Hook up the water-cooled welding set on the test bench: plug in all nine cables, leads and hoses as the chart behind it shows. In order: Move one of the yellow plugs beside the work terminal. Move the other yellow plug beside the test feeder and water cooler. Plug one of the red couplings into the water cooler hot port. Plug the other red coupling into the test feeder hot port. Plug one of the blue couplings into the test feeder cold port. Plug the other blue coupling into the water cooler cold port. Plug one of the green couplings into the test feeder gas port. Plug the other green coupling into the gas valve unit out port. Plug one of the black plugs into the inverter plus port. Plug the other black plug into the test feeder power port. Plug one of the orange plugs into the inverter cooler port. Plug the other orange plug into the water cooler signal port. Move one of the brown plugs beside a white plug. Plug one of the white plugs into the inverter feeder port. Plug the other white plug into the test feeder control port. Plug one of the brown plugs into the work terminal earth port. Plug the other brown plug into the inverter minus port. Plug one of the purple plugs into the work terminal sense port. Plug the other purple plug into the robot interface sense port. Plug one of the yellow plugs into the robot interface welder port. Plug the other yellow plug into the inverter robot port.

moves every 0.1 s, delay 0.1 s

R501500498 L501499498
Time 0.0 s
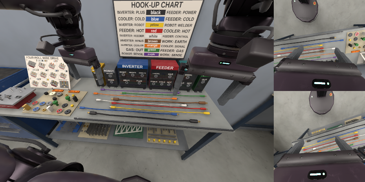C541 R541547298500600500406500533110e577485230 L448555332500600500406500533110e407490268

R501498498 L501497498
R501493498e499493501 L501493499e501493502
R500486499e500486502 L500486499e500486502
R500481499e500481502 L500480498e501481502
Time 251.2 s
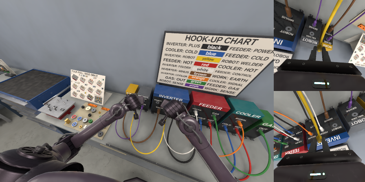C541 R550618346528574561419484556017e580616245 L498620367509568573401510504018e418616286

R471529525502488502500 L518530510497513497500
R484539522502489501500 L513540509496512497500
R494544519501490500500e503499500 L508546507495511497500
R499540516500491499500 L504543505495509497500
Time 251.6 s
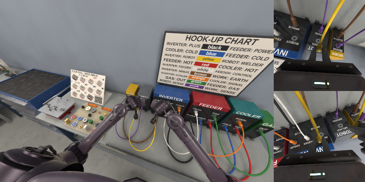C541 R537630358515573566411481541017e576616249 L505634372525570566404513523018e428622278

R501532512501494500500 L502534503496507497500e508503495
R501518506501497500500 L501518501498504498500
R501505500500499500500
hold
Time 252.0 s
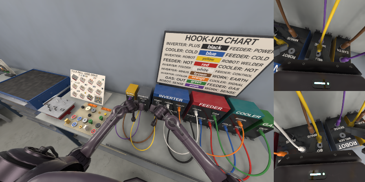C541 R536644364509573568407482532017e577615249 L506649374535573559407519532018e431624273

hold
L500499499
hold
R502499500
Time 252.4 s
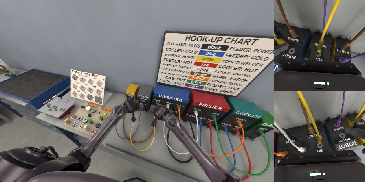C541 R536645364509573568407482532017e577616249 L506649374535573559407519532018e431624274

R503499501 L501499500
R502500500
L501499499
hold
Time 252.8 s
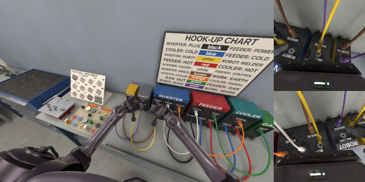C541 R536645364509573568407482532017e577616249 L507649374535573559407519532018e431624274

hold
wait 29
R503496509 L504496508
R506493518 L507494517499500500500
R506495518 L506497517
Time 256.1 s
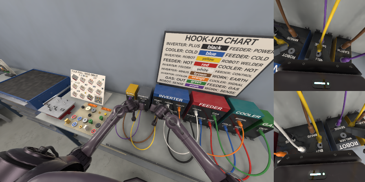C541 R537644366509573568407482532017e576615250 L508649376535573559407519532018e432624276

R505499513 L504499512
R503499508 L503498508
R503498505 L503498506
R503497505 L503498505
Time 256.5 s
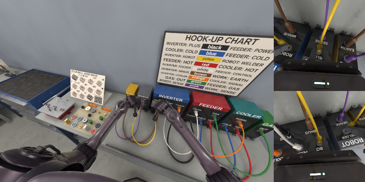C541 R539644372509573568407482532017e574614254 L510648382535574558407519532018e437623280

R503499507 L503499506
R504499509 L504499509
R504499510 L504499511
R505499512 L504499512
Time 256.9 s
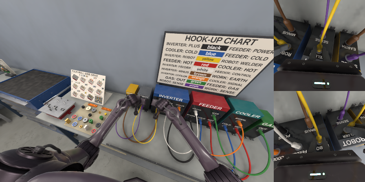C541 R541643376509574567407482532017e573613257 L511648386535574558407519532018e439622284

R505499514 L505499514
R505499512
R504499510
hold
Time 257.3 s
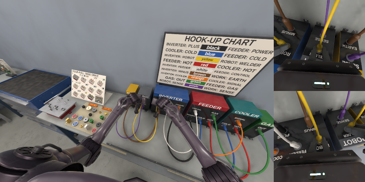C540 R542643379509574566407482532017e572612261 L512648389535575557407519532018e442621288

hold
R503499508 L503499508
R503499506 L503499506
R502499504 L502499504
R502499502 L501499502
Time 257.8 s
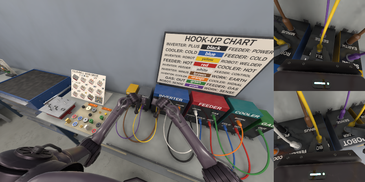C541 R541643378509574566407482532017e572612260 L512648388535575557407519532018e441622287

hold
hold
L502499502
hold
R502499502
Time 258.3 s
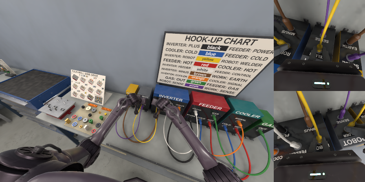C541 R541643377509574567407482532017e572613258 L511648387535574557407519532018e440622285

R501499501 L501499501
R501499500501500500514 L501499500501500500513
L501499499
hold
hold
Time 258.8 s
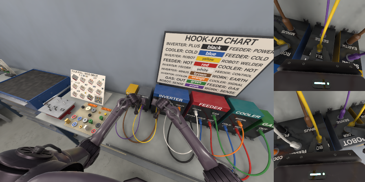C541 R541643376509574567407482532017e572613257 L511648386535574558407519532018e439622284

hold
hold
R499497496 L499497497
R497488489 L497488490
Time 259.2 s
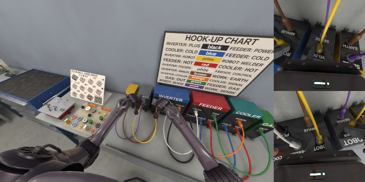C541 R541643376509573567407482532031e572613256 L511648386535574558407519532031e439622283

R495478481 L495478481
R493470473 L493470473
R491465468500501500500 L490465469501499500500
R494467463500504500500 L486467468502495501500
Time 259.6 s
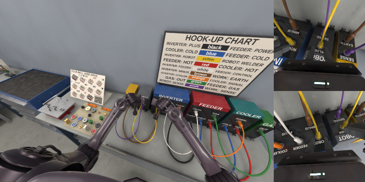C541 R538635369508573568407482531031e573615252 L509640379535574558407519532031e439624278

R499472460501507500540 L481472468502490502540
R506478458501509500540 L475476470503487503540
R511481455500510500540 L471478472503485504540
R517482455499510498540 L467478476502484506540
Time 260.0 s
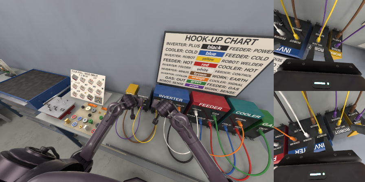C541 R538622352515572568410481540031e576618246 L500627366525572565403515520031e431625271

R522482456499508496540e514501483 L463476481501485509540
R526482458499507495540e512501481 L461474485500486509540
R528482459499507495532 L462475486500486509526e499498505
R525484464499506495500 L466478488500488508500e500498505
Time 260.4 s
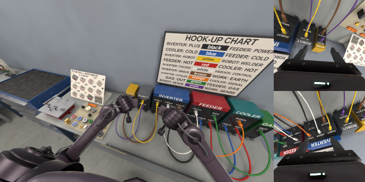C541 R547614333526572565415485551083e583618237 L484616357502572570400504498088e419621274

R519488471499505496500 L472481491500490506500e499498506
R511494483 L483489495e499498505
hold
L499499499500499501500
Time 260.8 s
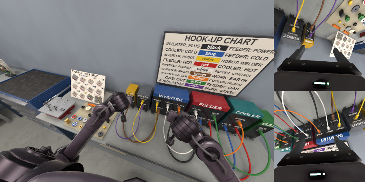C541 R554609321534571562418490556101e587618231 L472608354486571569401496485100e418620276

hold
R500499499
hold
hold
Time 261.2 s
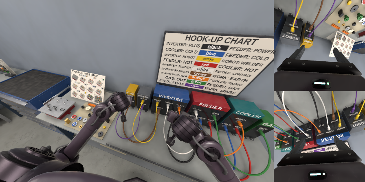C541 R555609321534571562418491556101e587618230 L472608354485571569401495484100e418620276

R499499498
R499499498 L500500498
hold
L500499498
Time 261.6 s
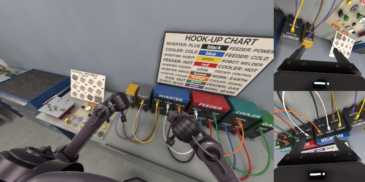C541 R554608321534571562418490556101e587618231 L472608353485571569401495484100e418620276

hold
hold
hold
hold
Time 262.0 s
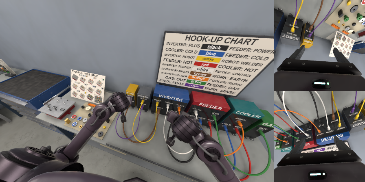C541 R554608321534571562418490556101e587618231 L472608353485571569401495484100e418620276

hold
hold
hold
hold
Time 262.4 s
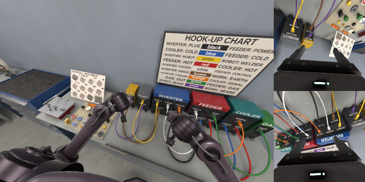C541 R554608321534571562418490556101e587618231 L472608353485571569401495484100e418620276

done
